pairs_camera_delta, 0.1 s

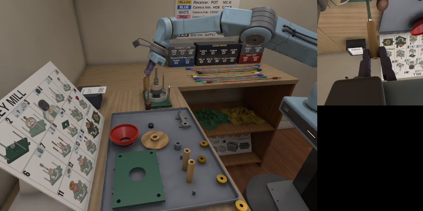R -51 -150 795, -45 84 29, 36 47 -80, 17. Camera 451, 0 -86 -50

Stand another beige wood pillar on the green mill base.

position x=+0 y=+5 z=+3 grip=-3
